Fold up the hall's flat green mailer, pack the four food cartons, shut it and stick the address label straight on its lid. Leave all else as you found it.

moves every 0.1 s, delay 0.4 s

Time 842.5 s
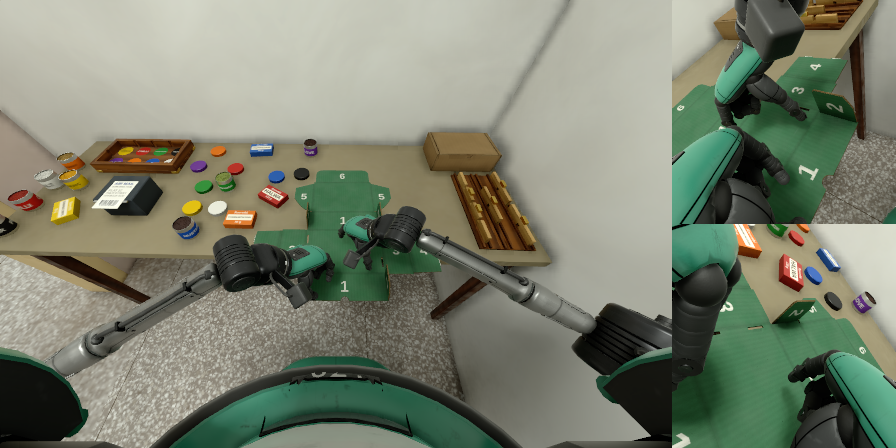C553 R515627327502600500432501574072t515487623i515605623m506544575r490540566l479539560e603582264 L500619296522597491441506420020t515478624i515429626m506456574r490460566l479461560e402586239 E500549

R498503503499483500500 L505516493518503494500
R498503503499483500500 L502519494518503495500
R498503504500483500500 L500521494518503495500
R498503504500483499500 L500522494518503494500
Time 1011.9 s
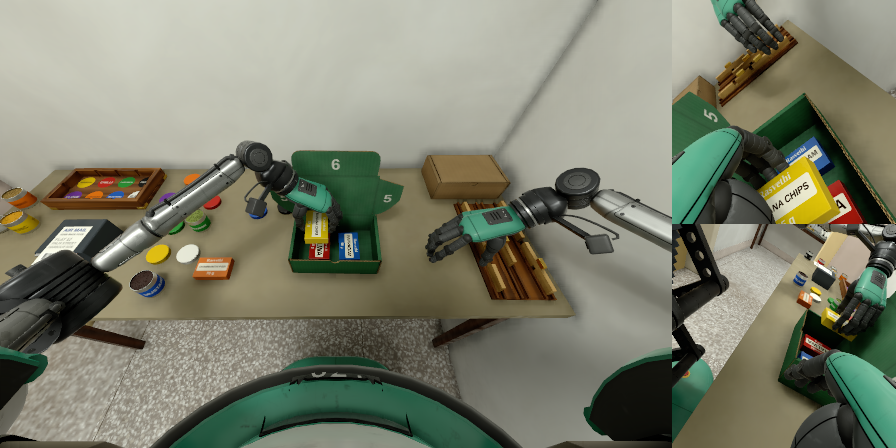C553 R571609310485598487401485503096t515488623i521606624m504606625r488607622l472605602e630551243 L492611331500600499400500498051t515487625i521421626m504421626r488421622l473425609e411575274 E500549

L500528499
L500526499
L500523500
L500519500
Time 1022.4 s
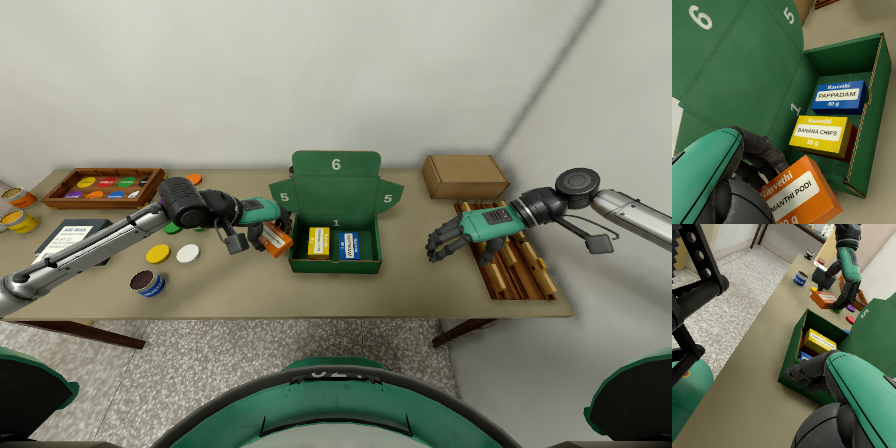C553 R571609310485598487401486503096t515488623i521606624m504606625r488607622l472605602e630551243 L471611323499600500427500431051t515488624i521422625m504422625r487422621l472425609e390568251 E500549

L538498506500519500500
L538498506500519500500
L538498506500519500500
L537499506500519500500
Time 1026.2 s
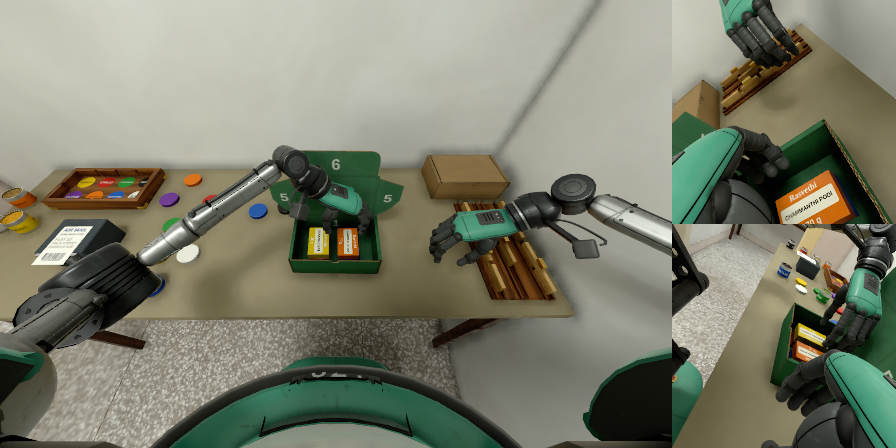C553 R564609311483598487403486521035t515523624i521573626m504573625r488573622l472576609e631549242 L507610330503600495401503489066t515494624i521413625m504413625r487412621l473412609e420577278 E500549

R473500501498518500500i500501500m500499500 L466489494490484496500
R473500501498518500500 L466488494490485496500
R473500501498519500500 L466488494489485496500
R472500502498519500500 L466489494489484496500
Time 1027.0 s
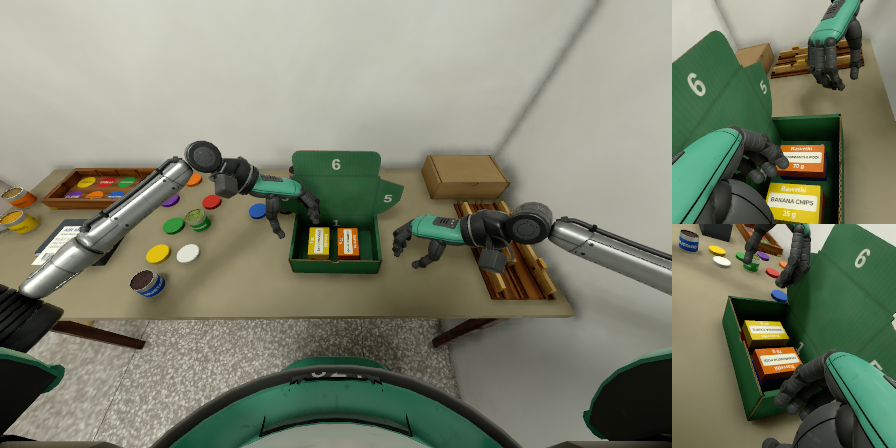C553 R541610312477597490428490569030t515525624i521569625m504570625r488570622l472572609e630554242 L479599323525593471417505444066t515494624i521413625m504413625r487412621l472410609e397571260 E500549

R474501503498519500500 L493483513494485490500
R474501503498519499500 L500482518495486488500
R474500503498519499500 L501483518495486488500
R473500502498519499500 L501482518495486488500
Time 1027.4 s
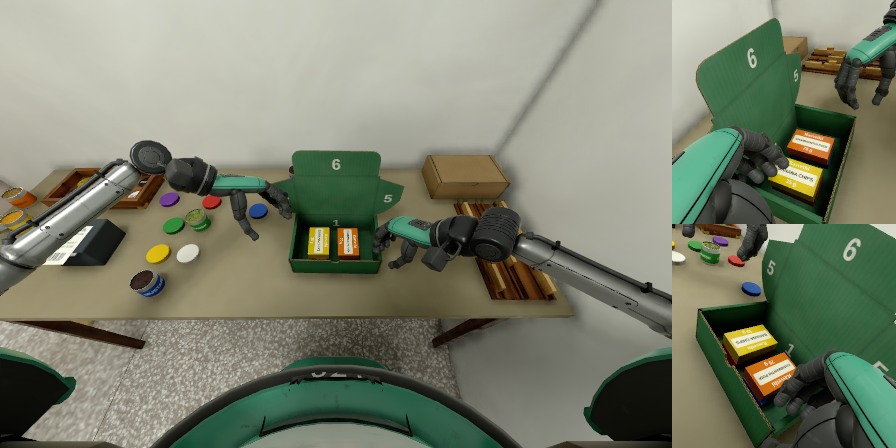C553 R529610313475597493450493586030t515525624i521569625m504570625r488570622l472572609e623569245 L467594322539585466432502426066t515494624i521413625m504413625r487412621l472410609e389565251 E500549

R472500502498518499500 L500482517495486488500e499499498
R472500502498518500500 L500482517495485488500
R475500502498517500500 L501483517495485488500
R484500501499511499500 L501483517496485488500
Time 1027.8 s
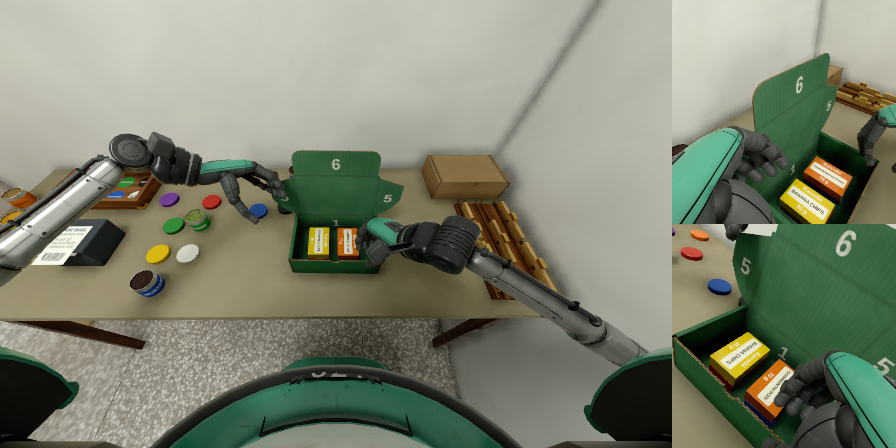C553 R516611314474597497479498598030t515525624i521569625m504570625r488570622l472572609e608585248 L468584331563572472453507412066t515494624i521413625m504413625r487412621l472410609e389566250 E500549

L501482517496485488500
L502482516496486488500
L503482516495486488500
L502483517495485488500
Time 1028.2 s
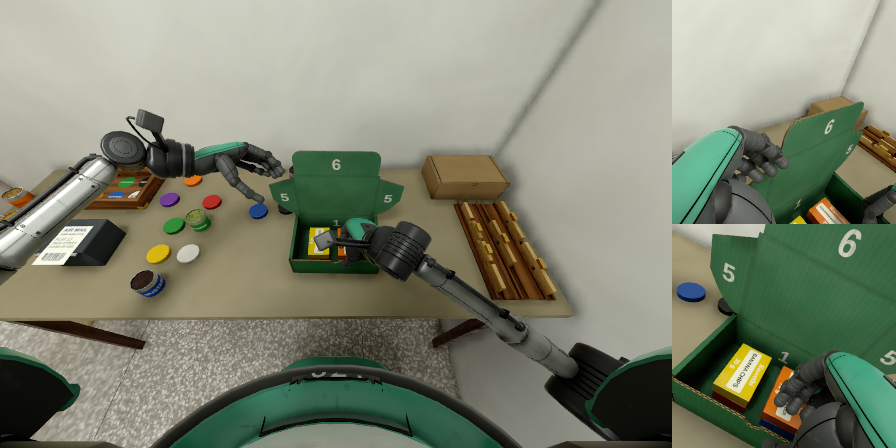C553 R507611314474597500499500600030t515525624i521569625m504570625r488570622l472572609e592595252 L469577339580558483475507404066t515494624i521413625m504413625r487412621l472410609e389566249 E500549

L501484516496486488500
L501489509498492493500
L501496503499497498500
L500499500
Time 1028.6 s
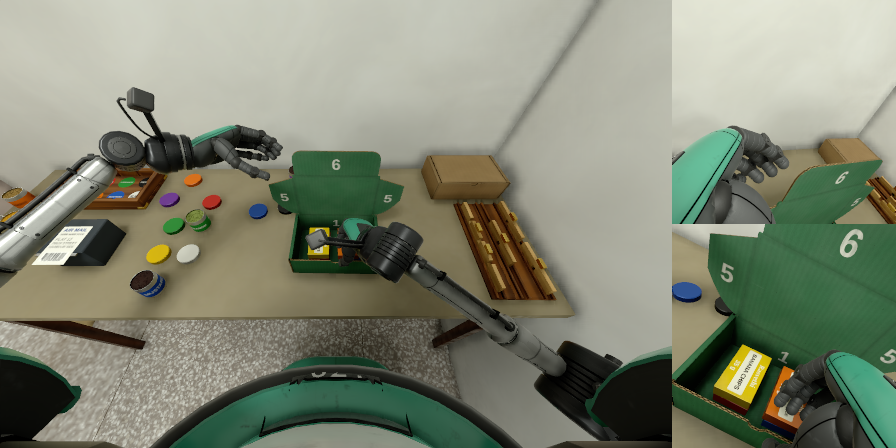C553 R507611314474597500499500600030t515525624i521569625m504570625r488570622l472572609e592595252 L470569346590544496494503400066t515494624i521413625m504413625r487412621l472410609e389567249 E500549

L500500499500500500500
R500501500e503498502
R501510500 L500500500
R502520500
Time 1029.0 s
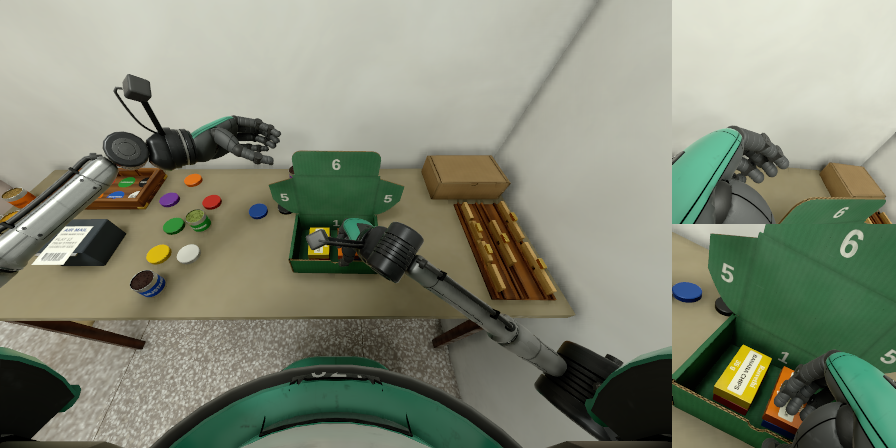C553 R507611314474597500499500600030t515525624i521569625m504570625r488570622l472572609e592595252 L470566348592538502502501400066t515494624i521413625m504413625r487412621l472410609e389567249 E500549

R501523500
R501522499
R501519500
R500517500
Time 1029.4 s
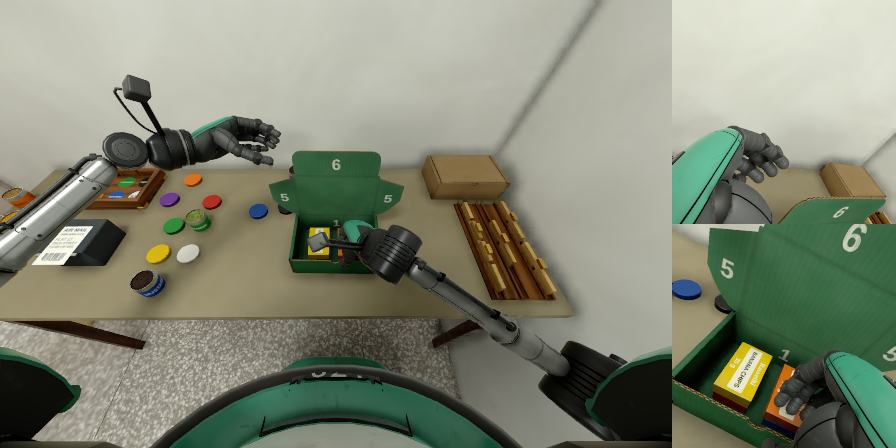C553 R508615314475597500499500600030t515525624i521569625m504570625r488570622l472572609e593594251 L470567348593538502501501400066t515494624i521413625m504413625r487412621l472410609e389567249 E500549

R500510500
hold
hold
hold
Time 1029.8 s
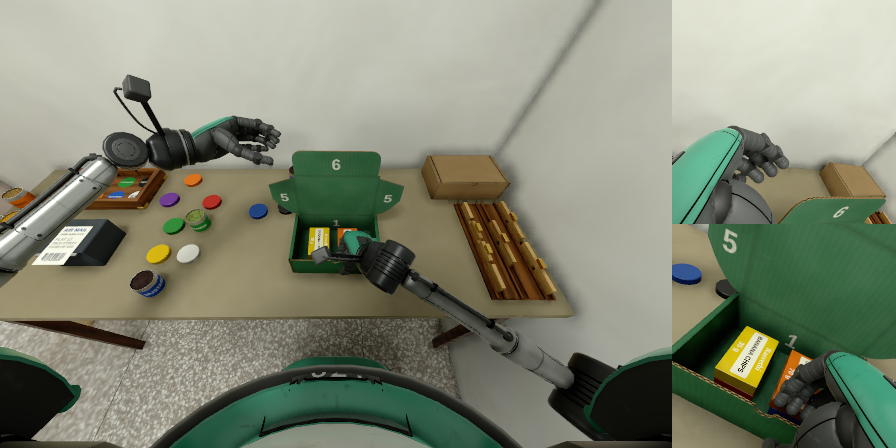C553 R508624315475597500498500600030t515525624i521569625m504570625r488570622l472572609e594595248 L470567348593538502501501400066t515494624i521413625m504413625r487412621l472410609e389567249 E500549

hold
Rt500502500i500498500m500498500r500497500l500497500
Rt500505500i500495500m500495500r500495500l500495500
Rr500495500l500495500
Rt500504500i500495500m500495500r500495500l500495500
Rt500504500i500495500m500495500r500495500l500495500
Rt500504500i500495500m500495500r500495500l500494500
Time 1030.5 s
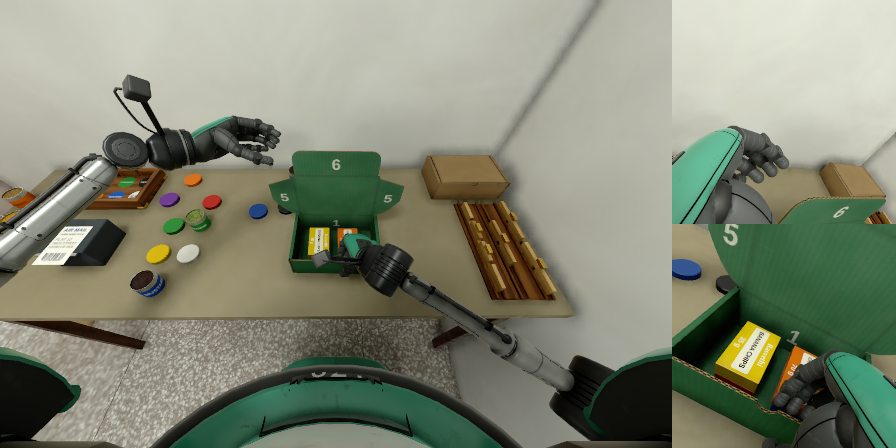C553 R508625315475597500499500600028t515526624i521568625m504569625r488569622l472570609e594595247 L470567348593538502501501400066t515494624i521413625m504413625r487412621l472410609e389567249 E500549

Rt500504500i500495500m500495500r500495500l500494500
Rt500504500i500495500m500495500r500495500l500494500
Rt500504500i500495500m500495500r500494500l501494500
Rt500504500i500499500m500497500r500494500l501494500
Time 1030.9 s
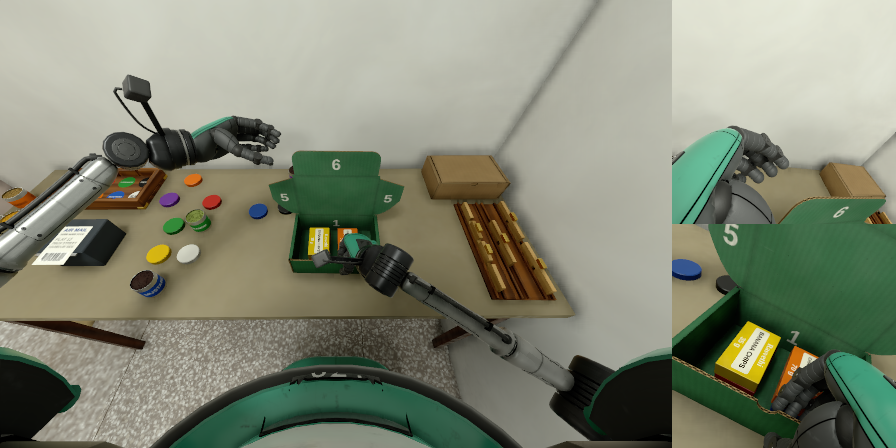C553 R508625315475597500499500600016t515531624i521562625m504562625r488562622l472564609e594595247 L470567348593538502501501400066t515494624i521413625m504413625r487412621l472410609e389567249 E500549

Rt500504500m500501500r500494499
Rt500505500r500500499
Rt500505500
Rt500504498i500497499m500498499r500499499
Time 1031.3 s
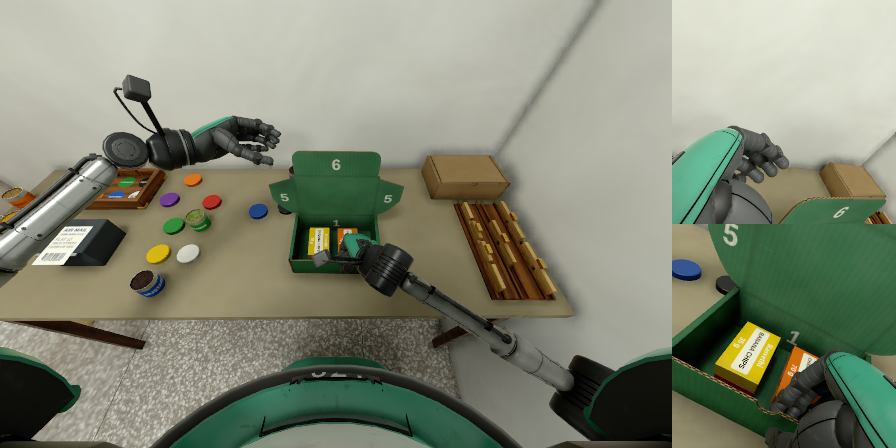C553 R508625315475597500499500600006t515536624i521557626m504557626r488556622l472556609e594595247 L470567348593538502501501400066t515494624i521413625m504413625r487412621l472410609e389567249 E500549

Rt501514494i500492497m500495498
R500500500t503523489i499487495m500492497
Rt503526487i499487494m500493497r501496499l500499499
Rt503525488
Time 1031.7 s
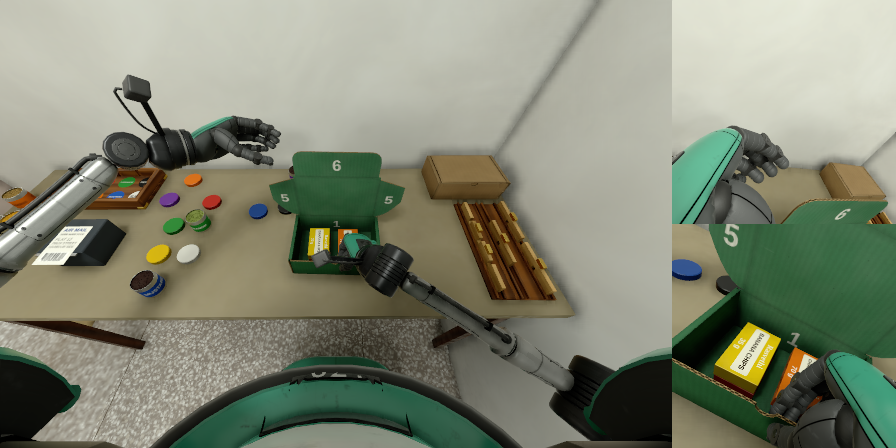C553 R508625314475597500498500600003t515540625i521557625m504558625r487555621l473553610e594595247 L470567348593538502501501400066t515494624i521413625m504413625r487412621l472410609e389567249 E500549

Rr501496498l500498499
Ri500488495
hold
hold
hold
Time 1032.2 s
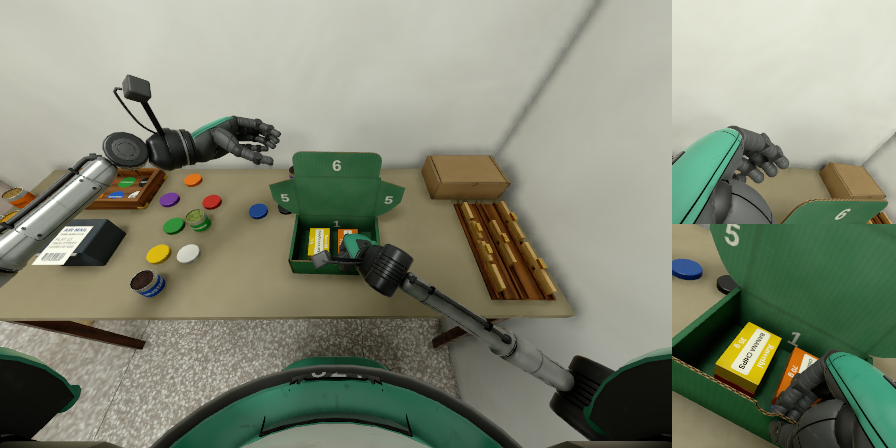C553 R508625314475597500498500600000t515542623i521554624m504554624r488554621l472553609e594595247 L470567348593538502501501400066t515494624i521413625m504413625r487412621l472410609e389567249 E500549

hold
R501498500
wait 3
R500501500
R501504499
R501505498
R502507497
R502509497
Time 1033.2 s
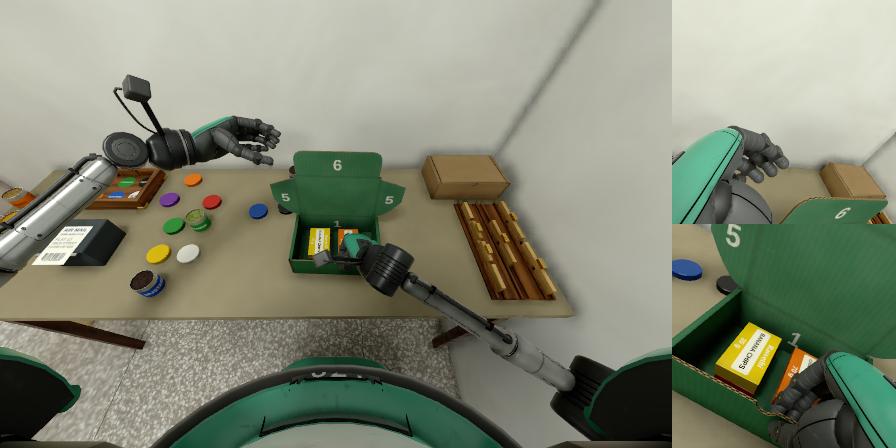C553 R508625314475597500498500600000t515542623i521554624m504554624r488554621l472553609e595595247 L470567348593538502501501400066t515494624i521413625m504413625r487412621l472410609e389567249 E500549

R502509497
hold
Rt502523489r500498499l501499500
R502509497498501500500
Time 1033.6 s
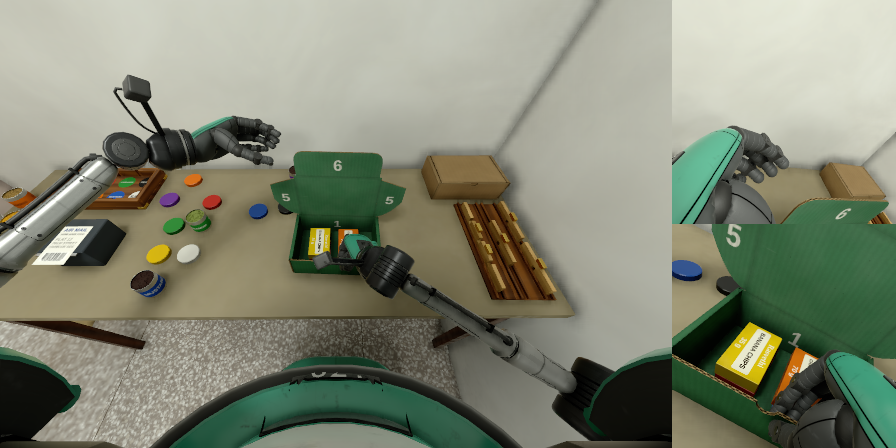C553 R508625315474597501498498600000t516542623i521554624m504554624r488554621l473553609e595595247 L470567349593538502501501400066t515494624i521413625m504413625r487412621l472410609e389567249 E500549

hold
hold
L513504500t500495500i500506500m500506500r500506500l500505500
R502510497 L525509500500501500500t500489500i500512500m500511500r500512500l500510500
L530510500t500488500i500512500m500512500r500512500l500511500
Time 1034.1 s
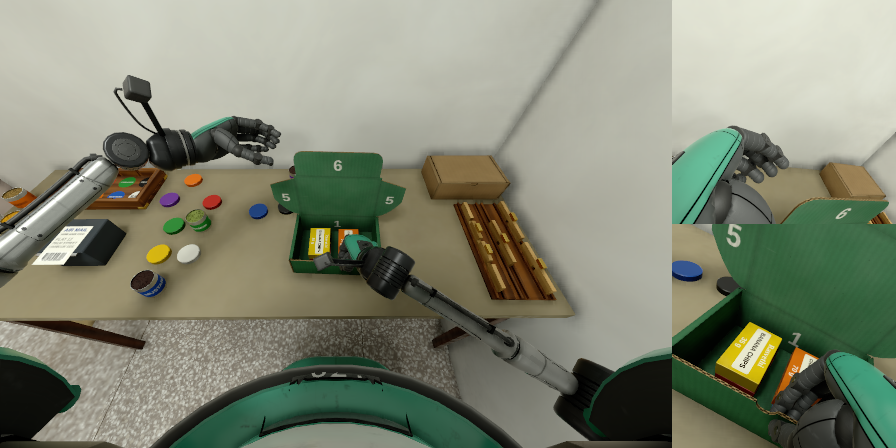C553 R508625314473596501498499600000t516542623i521555624m504555624r488554621l473553609e595595246 L470567349593538502501501400066t515494624i521413625m504413625r487412621l472410609e389567249 E500549

Rt502524489i499487495r500498499l499499500 L528510500500501500500t500489500i500512500m500512500r500512500l500511500
L525509500t500491500i500505500m500505500r500505500l500505500
L523508500t500497500i500504500m500505500r500505500l500505500
L521508500t500497500i500502500e508506508
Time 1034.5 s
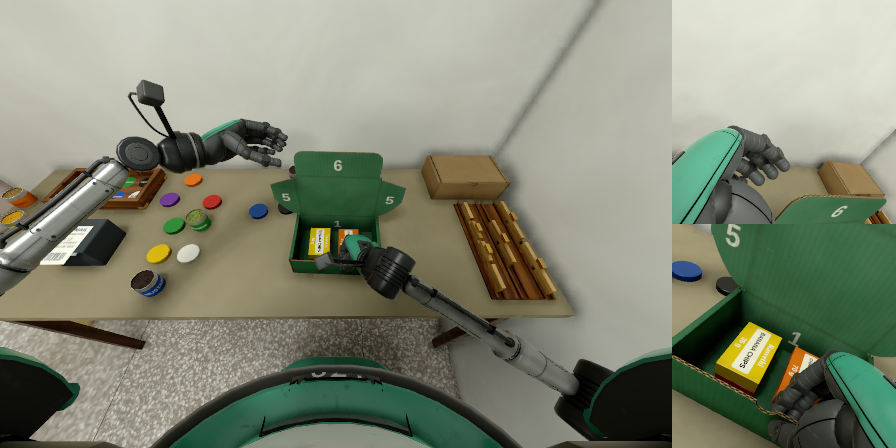C553 R508625314473596501498499600000t516542623i521555624m504555624r488554621l473553609e595595246 L477569349593538501500501400051t515487625i521421625m504420625r487420621l472418609e392570252 E500549

L519508500t500498500i500502500m500502500
L512504500t501489498i500507499m500503499
Lt500497500i500501500m500501500
Lt500501500i500499500
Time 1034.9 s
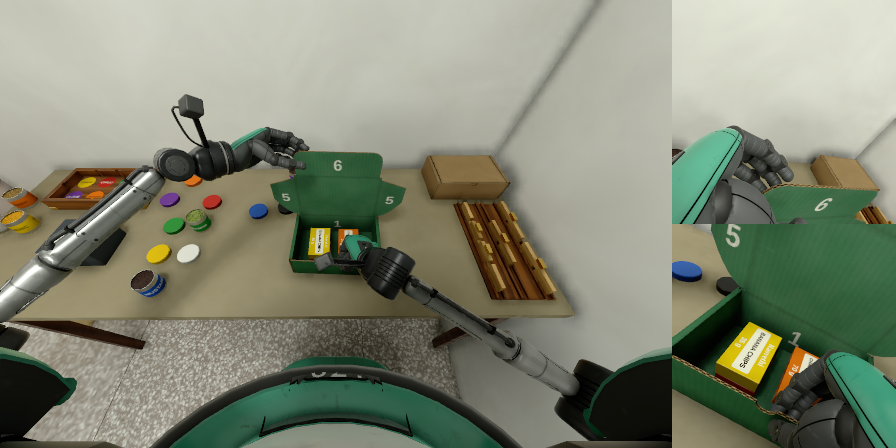C553 R508625314473596501498499600000t516543623i521555625m504555624r487555621l473553610e595595246 L487573348593538500500501400034t515478625i521430625m504429625r487429621l472426609e396573256 E500549

Lm500499501
Lt500498500i500502500m500503500r500502500l500503500
L500501501t500496500i500504500m500505500r500505500l500505500
L501502501t500495500i500504500m500506500l501505500
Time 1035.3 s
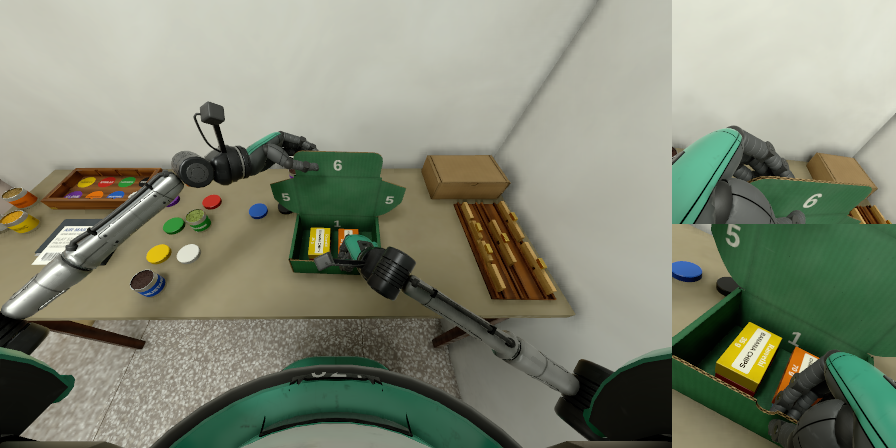C553 R508625314473596501498499600000t516543623i521555625m504555624r487555621l473553610e595595246 L491574348593538500500501400025t515472624i521433625m504432625r487430621l472428609e397574257 E500549

L501502501499500500500t500496500i500504500m500505500r500505500l501506500
Lt500496500i500504500m500506500r500505500l500506500
Lt500496500i500504500m500506500r500505500l500505500
Lt500496500i500505500m500506500r500505500l500505500
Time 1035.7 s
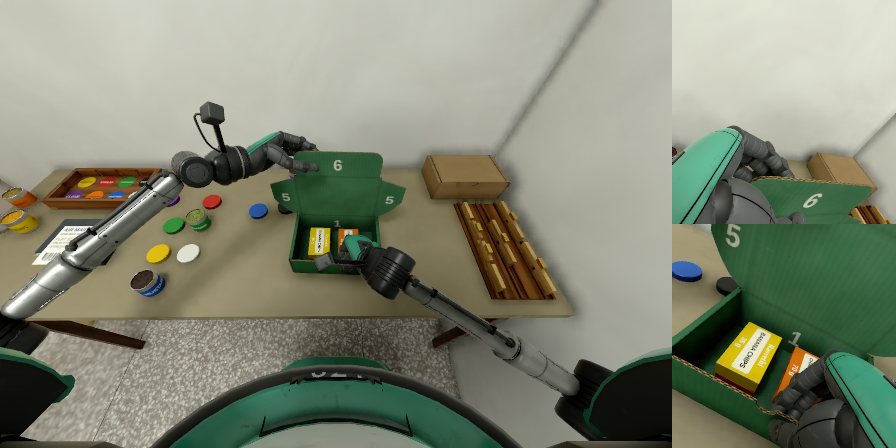C553 R508625314473596501498499600000t516543623i521555625m504555624r487555621l473553610e595595246 L491575348593538500500501400022t515472624i521434625m504435625r487433621l472431609e397575257 E500549

Lt500496500i500505500m500506499r500505500l500506500
Lt500496500i500505500m500506499r500505500l500506500
Lt500496500i500505500m500506500r500505500l500506500
Lt499496500i500505500m500504500r500505500l500504500
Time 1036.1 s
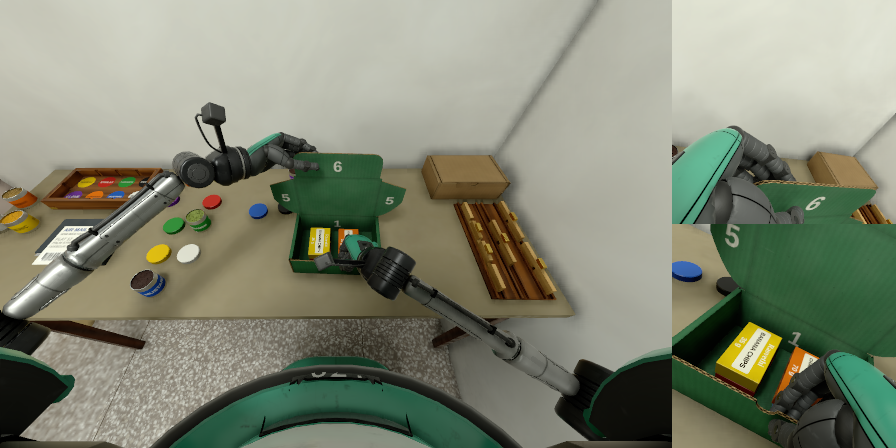C553 R508625314473596501498499600000t516543623i521555625m504555624r487555621l473553610e595595246 L491575348593538500500501400012t515467624i521439625m504441626r487439621l472438609e397575257 E500549

Lt499500500i500505500m500500499r500504500
Lt500495498i500502499m500502498r500506500l500504500
Lt501489496i500503498m500503498r501502499
Lt502484494i499504497m500504498r501503499
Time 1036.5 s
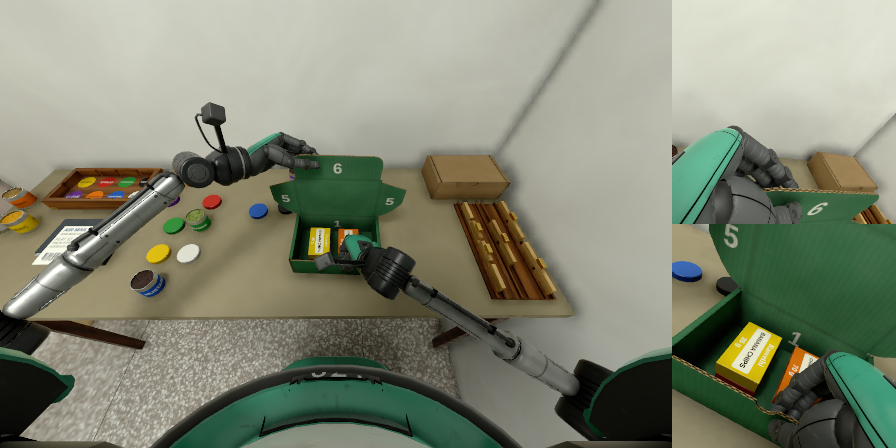C553 R508625314473596501498499600000t516543623i521555625m504555624r487555621l473553610e595595246 L491575348593538500500501400002t515463625i521446626m504447626r487446622l472446610e397575257 E500549

Lr501503499l501502499
Li499505498m500504498r500502499
Lr500503499l501502499
L500500500501500499500
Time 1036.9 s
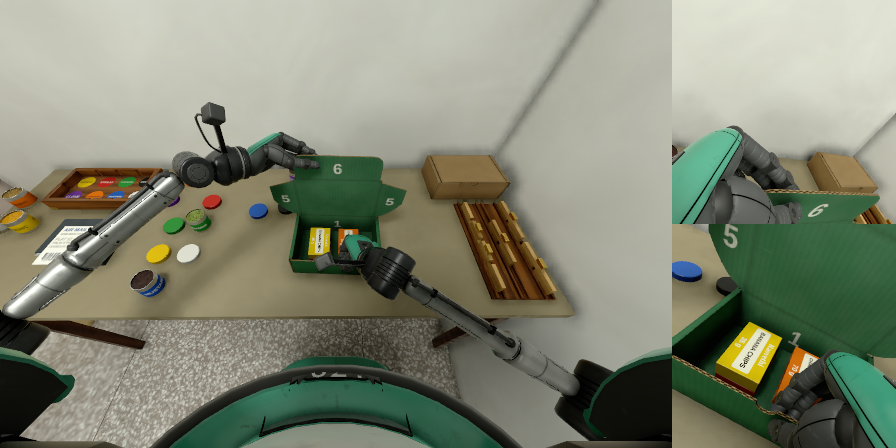C553 R508625314473596501498499600000t516543623i521555625m504555624r487555621l473553610e595595246 L491575348593538500500501400000t515462624i521448625m504448625r488448622l472448610e397575257 E500549

L500500496507500499500i500505498
L500501492514500500500
L500502490518500500500
L500502490518500499500
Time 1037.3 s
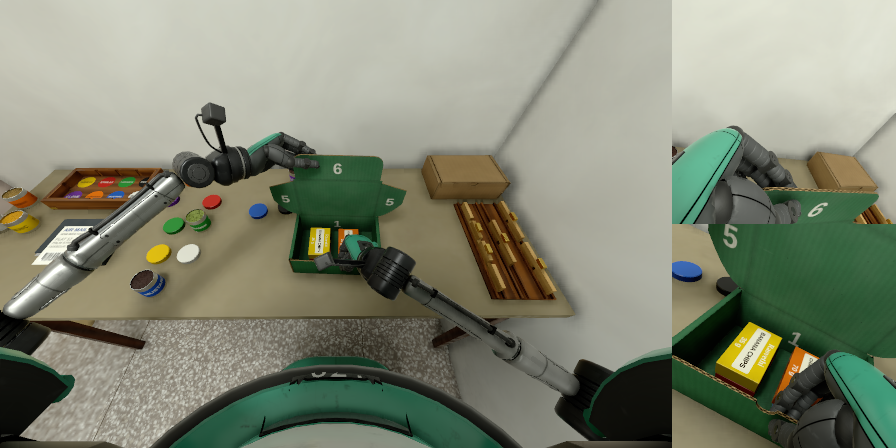C553 R508625314473596501498499600000t516543623i521555625m504555624r487555621l473553610e595595246 L491575348593538500500501400000t515462624i520448625m503448625r487448622l472449609e397575257 E500549

L501503491518501499500t501488496
L501505491518501500500
L502506492518500500500i500508497m501504499
L502507492518500499500t499490497r500501499
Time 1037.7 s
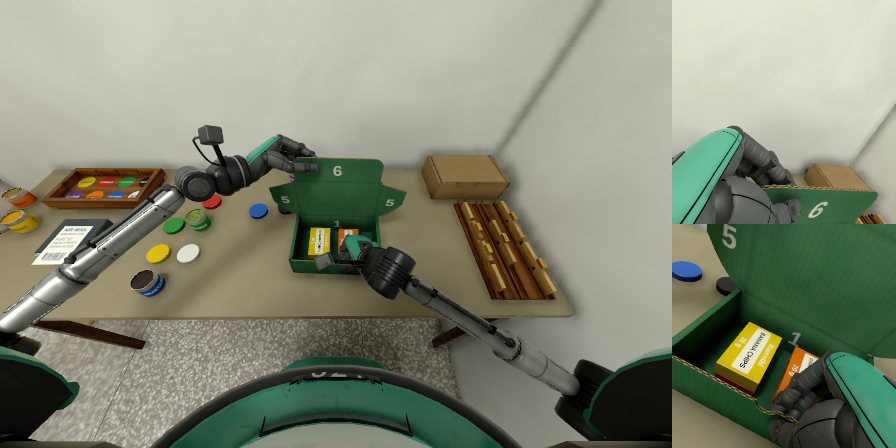C553 R508625314473596501498499600000t516543623i521555625m504555624r487555621l473553610e595595246 L491575345593536509500525403000t516461624i521447625m503448625r487450622l472450609e395576251 E500549

L502508492518500499500
L502510492518500500500
L502511494518501500500
L503512495518501500500t495492497i499512496
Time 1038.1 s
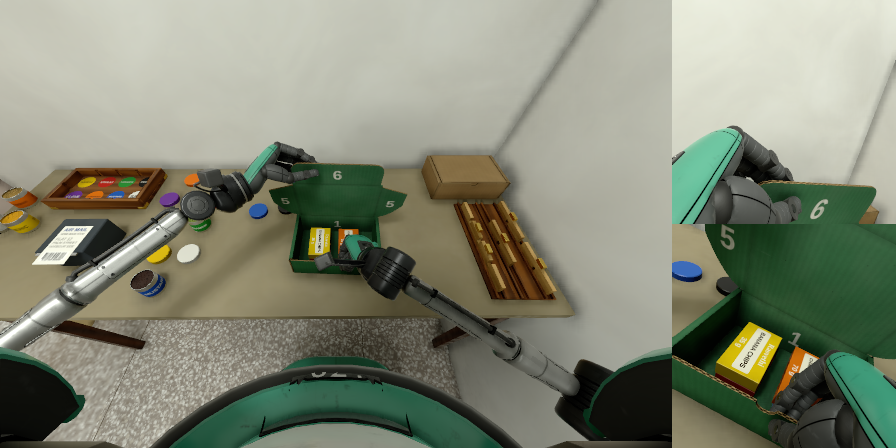C553 R509625314473596501498499600000t516543623i521555625m504555624r487555621l473553610e596595246 L491576342593532519500551414000t518460623i521445625m504449625r488451621l472450609e402585243 E500549

L503513495518501500500
L503513495519501500500t493494497i498512495
L503514496519500500500
L503515497518500500500t492496498i499512495m500503498e524506500
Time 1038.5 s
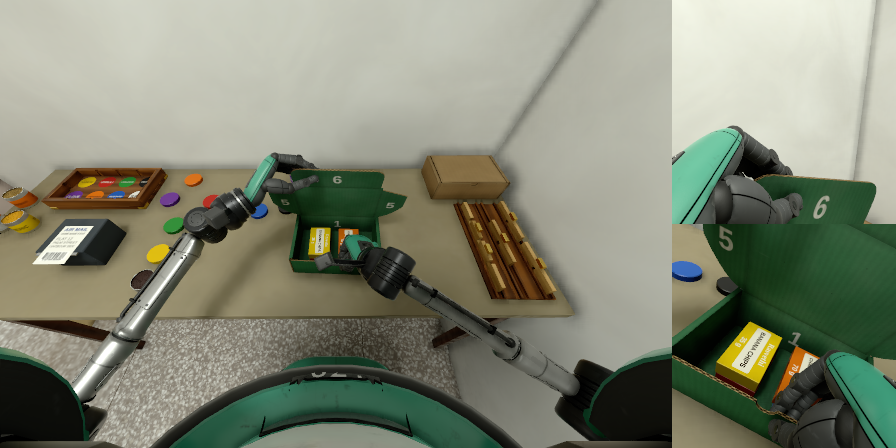C553 R509625315473596501498498600000t516543623i521555625m504555624r487555621l473553610e596595247 L491578339593527526500570428000t520457623i522442626m504449625r487452620l472450609e422599232 E500549

L502515499518501500500e513503505
L502516500518501500500t491498499e508501509
L502516501518500500500e507501511
L502516501518500499500e509501513
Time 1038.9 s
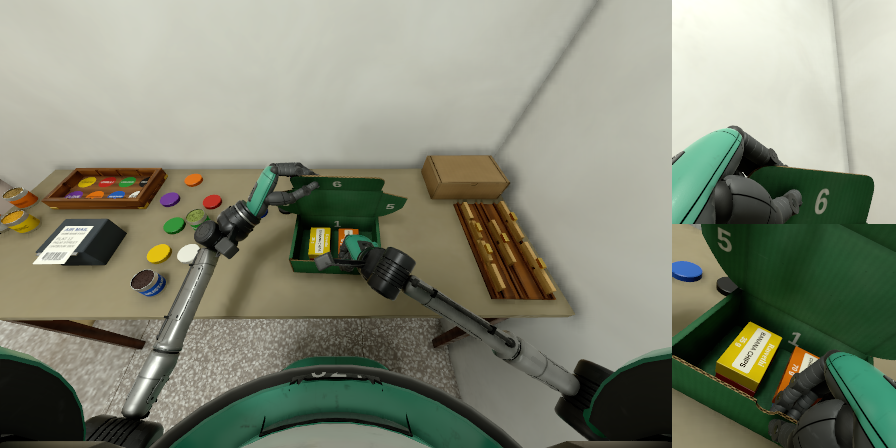C553 R508625315473596501498498600000t516543623i521555625m504555624r487555621l473553610e595595247 L491581337593518533500587450000t520454622i521440626m504449625r487452620l472450609e436604230 E500549

L502516501518500499500
L501515502518501500500i498515496m501506498
L501516503518501501500
L502516504518501500500i498518494m501508496
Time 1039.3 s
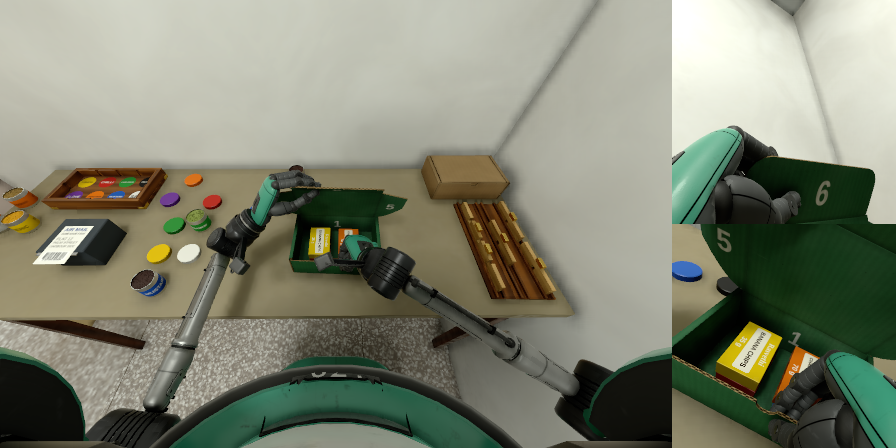C553 R508625315473596501498498600000t516543623i521555625m504555624r487555621l473553610e595595247 L491585336593509536500597476000t517456622i522439626m504448625r487452620l472450609e439604234 E500549

L502517505518500500500m500509495
L502516505516500501500t498497499
L502512504509501501500t499496499i499513495m500510495r502507497
Li499511496m501511495r503510496l500499500
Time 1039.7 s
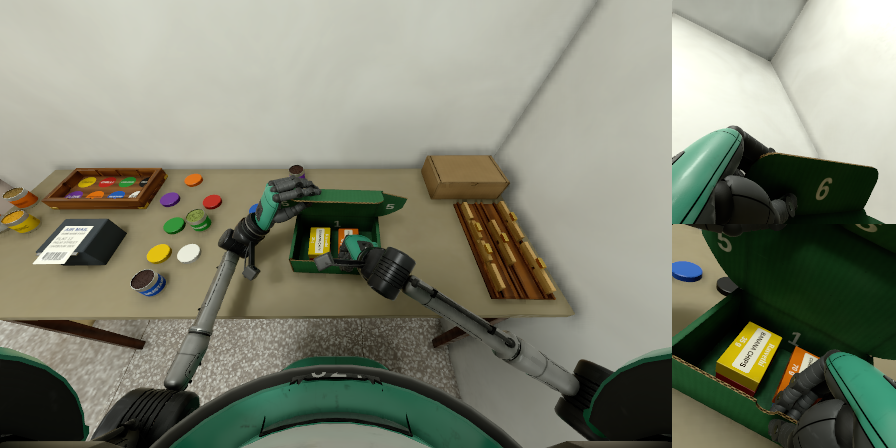C553 R508625315473596501498498600000t516543623i521555625m504555624r487555621l473553610e595595247 L491588335593498537501600504000t514456622i521440627m504445627r487449622l472450609e443604242 E500549

L502507503499501501500t501494498
hold
L502507502i499509496r501510496l501500500
L502507502497501501500t501496498i499507497m501508496r501507497
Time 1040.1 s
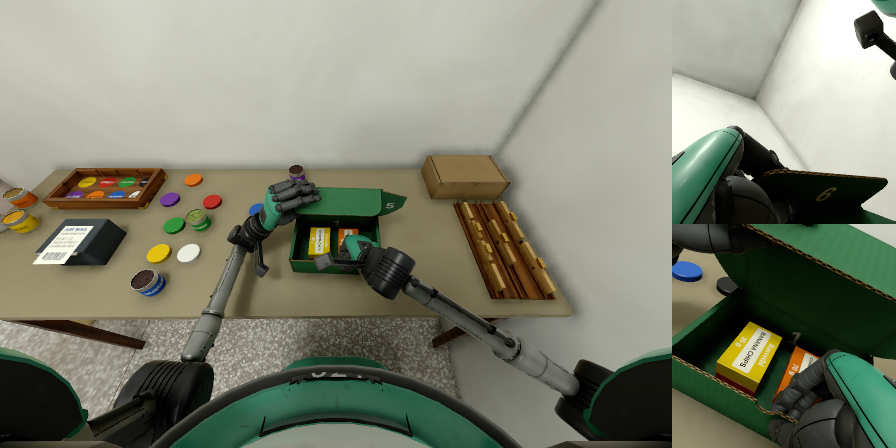C553 R508625315473596501498498600000t516543623i521555625m504555624r487555621l473553610e595595247 L491591336592490537501597524000t513458623i521445626m503444627r486444623l472450609e445603248 E500549

L502505501493501501500t500499500i500502499m500503499r501503499l500501500
L502503501490501501500t500501500i500499500m500499500r501500500l500499500
L502501501489501501500t500501500i500499500r500499500
L502499500489501501500t500503500i500499500m500499499r500499499l500497500
